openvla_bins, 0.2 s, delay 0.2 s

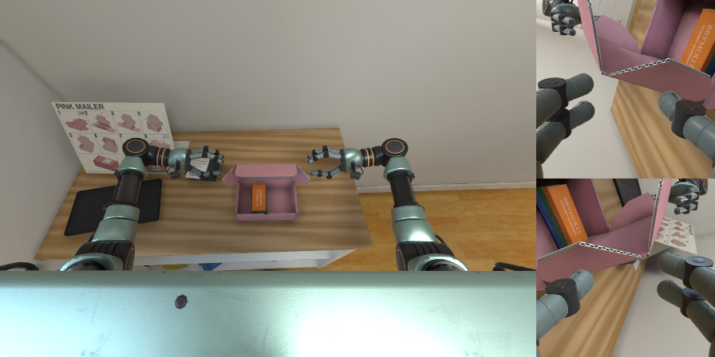R 153 -42 674, -95 15 26, -29 -67 -69, 47, tips 0 -33 145, 12 31 147, -12 32 146. L -169 -42 674, 95 15 27, -30 67 68, 48, tips 0 33 145, 12 -32 147, -12 -31 147. Base. Head 0 60. Camera 769, 0 -50 -86

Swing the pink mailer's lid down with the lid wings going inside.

128 128 128 128 128 128 96 128 128 128 128 128 128 128 128 128 128 128 128 128 128 128 96 128 128 128 128 128 128 128 128 128 128 128 128 128 128
